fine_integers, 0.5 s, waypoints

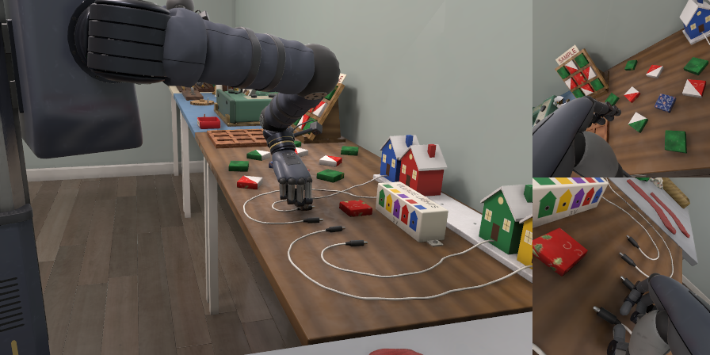R 494 -63 6, 1 -3 -100, -21 -98 3, 6, tips 18 32 106, 18 61 108, 6 43 74, -10 40 66, -22 39 60. L 506 343 256, 0 0 -100, -100 0 0, 96, tips 15 12 123, 21 -106 124, 4 -106 125, -13 -107 122, -28 -104 102. Camera -150 -888 412, 53 79 -30, 83 -55 2
49363,-6301,594,30973,-3251,228,567,1752,3158,10644,1788,6106,10822,625,4344,7416,-993,4005,6631,-2160,3866,5992,50572,34300,25596,22214,-22200,-5,9600,1511,1204,12308,2107,-10568,12422,401,-10621,12530,-1250,-10690,12154,-2810,-10438,10221

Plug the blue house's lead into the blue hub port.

49326,-6301,-253,30974,-3246,234,0,1745,3712,10651,1876,5155,10788,621,4354,7421,-998,4004,6634,-2138,3869,6005,50569,34301,25600,22221,-22193,-2,9600,1511,1204,12307,2107,-10568,12422,401,-10621,12530,-1250,-10690,12154,-2810,-10437,10221
